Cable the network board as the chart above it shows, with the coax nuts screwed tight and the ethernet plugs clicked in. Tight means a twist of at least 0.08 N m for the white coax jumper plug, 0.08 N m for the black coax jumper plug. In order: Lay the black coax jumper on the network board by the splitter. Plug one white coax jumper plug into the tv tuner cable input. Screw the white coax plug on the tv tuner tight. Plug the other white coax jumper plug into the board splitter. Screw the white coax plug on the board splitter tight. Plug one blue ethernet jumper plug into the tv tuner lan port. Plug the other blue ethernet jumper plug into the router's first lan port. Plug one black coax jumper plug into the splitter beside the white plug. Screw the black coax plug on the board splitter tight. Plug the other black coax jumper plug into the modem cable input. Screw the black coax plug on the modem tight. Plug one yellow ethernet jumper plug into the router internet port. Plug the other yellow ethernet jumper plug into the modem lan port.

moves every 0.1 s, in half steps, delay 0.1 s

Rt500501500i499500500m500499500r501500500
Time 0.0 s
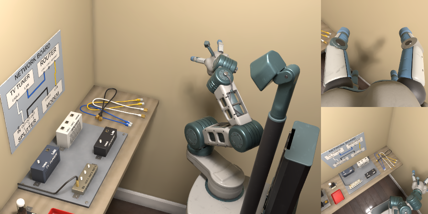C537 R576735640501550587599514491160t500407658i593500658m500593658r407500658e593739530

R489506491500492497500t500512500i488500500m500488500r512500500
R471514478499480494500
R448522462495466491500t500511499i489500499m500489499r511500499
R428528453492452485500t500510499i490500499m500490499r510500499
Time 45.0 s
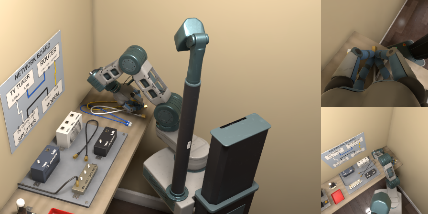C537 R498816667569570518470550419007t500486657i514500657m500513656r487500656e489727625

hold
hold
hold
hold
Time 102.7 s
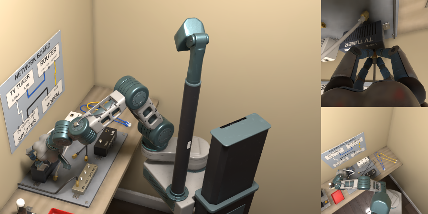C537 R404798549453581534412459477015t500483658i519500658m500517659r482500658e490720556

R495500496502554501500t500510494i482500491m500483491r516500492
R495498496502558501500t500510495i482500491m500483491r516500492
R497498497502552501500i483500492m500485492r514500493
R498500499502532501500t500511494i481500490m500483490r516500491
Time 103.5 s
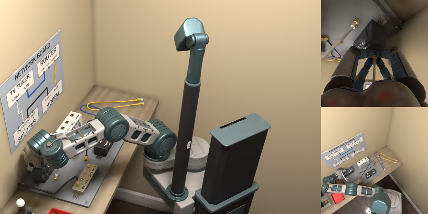C537 R403798549476581554412458523012t500484656i516500657m500515657r484500656e476737533

Rt500512494i479500488m501480488r518500490
Rt500510495i482500491m501483491r515500492
R502498501502498501500t500505498i491500496m500492496r507500497
R502498501502494501500t500499500i501500500m500501500r499500500
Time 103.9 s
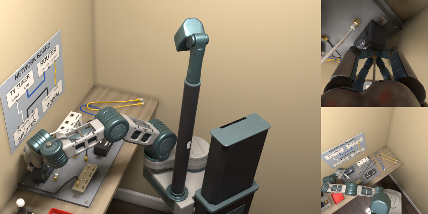C537 R404798549476581553412459524012t500484656i516500657m500515657r484500656e476737533

R502498501500488500500t500498500i502500500m500502500r498500500e522468518
R502496501500478500500t500496500i504500500m500504500r496500500
R503494503500458500500
R505494507500434500500
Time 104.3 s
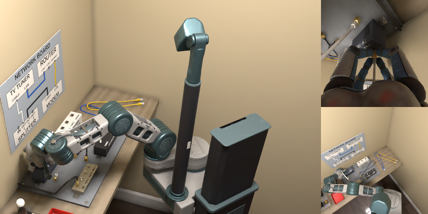C537 R404798549471581552410458515018t500481657i519500657m500518657r481500657e480731537

R506494508498418499500t500499500i502500500m500503500
R508496506498408499500
R505500507498404499500
R504500508498404499500t500499500m500501500r499500500
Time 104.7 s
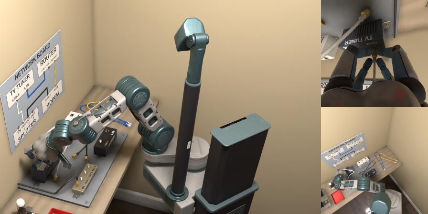C537 R404797550448580529416459465023t500479657i522500657m500521657r479500657e494717559

R504498508497402497500m500501500r498500500
R501498508497402497500t500498501i501500500
R497498510497402500500
R494502508497402500500
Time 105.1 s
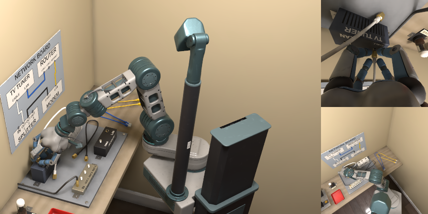C537 R404798550443581489458459419025t500478657i522500657m500522657r478500657e502713582

R495504509497416500500
R496502507499452502500
R497500503499482502500
hold
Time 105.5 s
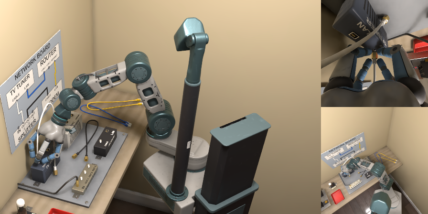C537 R404798551457581460507459409027t500477658i523500657m500523657r477500657e495716593

R497500503
hold
hold
hold
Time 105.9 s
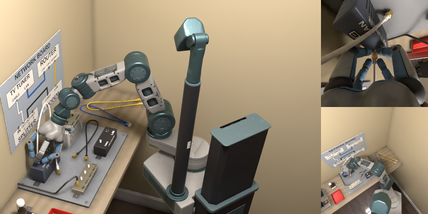C537 R404798551458581459508458410027t500477658i523500657m500523657r477500657e494716594

hold
R500500500500502500500t500504500i497500500m500496500r502500501
R501500498500504500500t500506500i495500500m500495500r509500501
R501500498500508500500m500495500r506500500
R501500498500512500500t500506500i495500500m500495500r506500500
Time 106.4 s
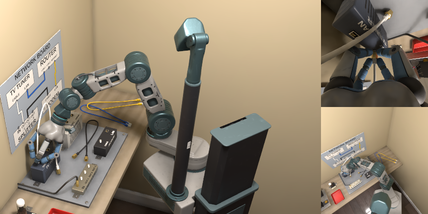C537 R404798551457581459507458409021t500480658i521500657m500520658r479500658e494716594

R501500498500520500500t500501500i495500500m500495500r501500500
R503500497500534500500t500502499i499500499m500498499r502500499
R502500494501560498500t500507496i491500495m500490494r511500494
R502500491501582498500t500514493i483500490m500482489r519500489
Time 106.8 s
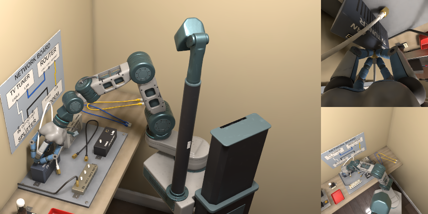C537 R404798551451581466493458410017t500482658i518500658m500518658r483500658e498714591

R502500491500592500500t500517491i477500487m500476486r524500486
R502500491502594501500
R501498490502594501500i478500487
R498498490500594500500
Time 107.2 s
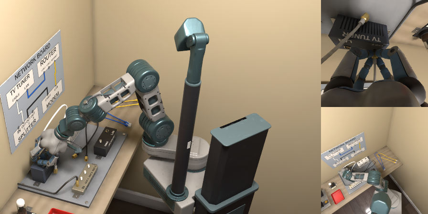C537 R404798550442581507435458437013t500485657i516500657m500516657r485500657e500713575

R496498492500594500500m500477486
R494498492502592501500
R494498495502578501500
R495498496500564503500
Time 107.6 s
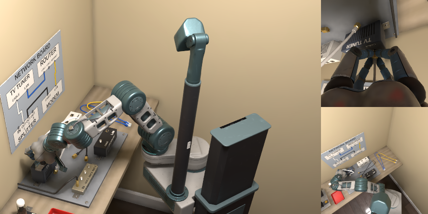C537 R404798549459581542409459491013t500484657i516500657m500516657r485500657e489721551

R494498498500556503500e446570408
R497498497502542501500
R498500499502520501500
hold
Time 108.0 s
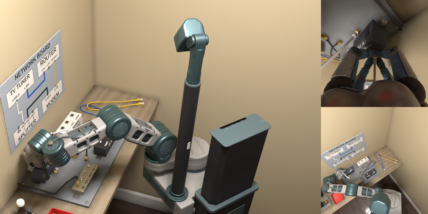C537 R404798549475581553411459522013t500485657i516500657m500516657r485500657e478734533

hold
R500498500t500514492i479500488m500478487r521500487
R500498500500496500500t500507497i490500495m500489495r511500495
R500498500500492500500t500499500i501500500m500501500r499500500
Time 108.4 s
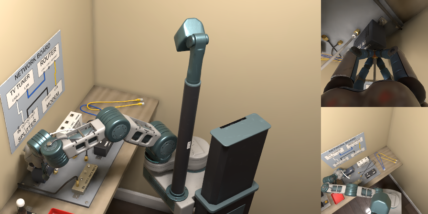C537 R404798549476581553412459523013t500484657i516500657m500516657r485500657e477736532

R502496501502484501500t500498500i502500500m500502500r498500500
R502494501502470501500t500496500i504500500m500504500r496500500
R502494504500446500500t500495500i505500500m500506500r494500500
R505494507498426499500t500495499i504500500m500504500
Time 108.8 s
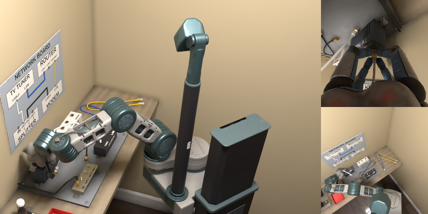C537 R404798549469580551410458512018t500481658i519500657m500519657r482500657e482729537

R509496508498412499500
R508498506498406499500t500499500
R505500509498404499500
R502500510497402497500
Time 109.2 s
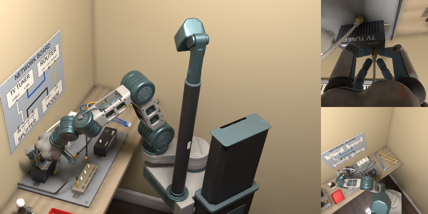C537 R404797550446580525419459458027t500476657i523500657m500522657r477500658e496715560

R501500511497402497500
R499498510498402499500
R497502510498402499500
R494506510497404500500
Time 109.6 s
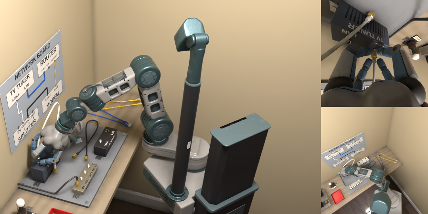C537 R405797550446581479473459413027t500477657i523500657m500522657r477500658e502713582

R494504510499434502500
R496502507499470502500
hold
hold
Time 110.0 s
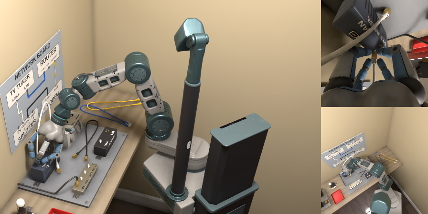C537 R404798551457581459508459409027t500477657i523500657m500522657r477500658e495716592

hold
hold
hold
R499500502500502500500t500510500i491500500m500496500r505500500
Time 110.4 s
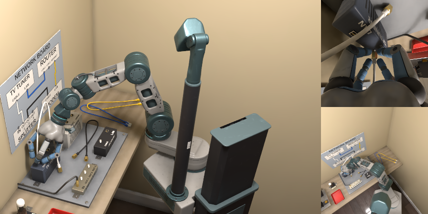C537 R404798551458581459509458410027t500477657i523500657m500522657r477500658e494716592

R500500500500504500500
R501500498500508500500t500505500i496500500m500496500r505500500
R501498498500510500500t500499499i501500500m500495500r506500500
R501500496500520500500t500505498i495500498m500496498r504500498
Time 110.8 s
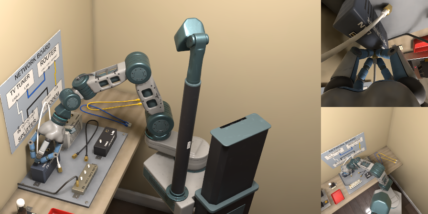C537 R404798551456581461505458409018t500483658i518500658m500520658r482500658e495715592

R502500494500536500500t500511495i486500493m500488494r512500493
R504500493500560500500t500514494i480500490m500484491r515500491
R503500490500580500500t500514493i480500489m500482490r517500490
R503498490500592500500t500515492i478500488m500480489r519500489
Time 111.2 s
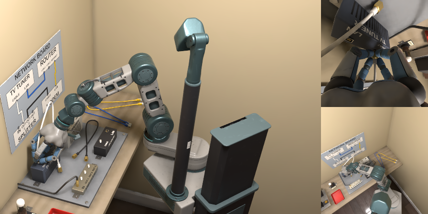C537 R404798551448581473481458411015t500484657i517500657m500518657r484500657e500713587

R501498490500594500500t500517491i476500486m500478487r521500487
R498498490500594500500r521500488
R495498491502596501500t500516491
R494498492502596501500
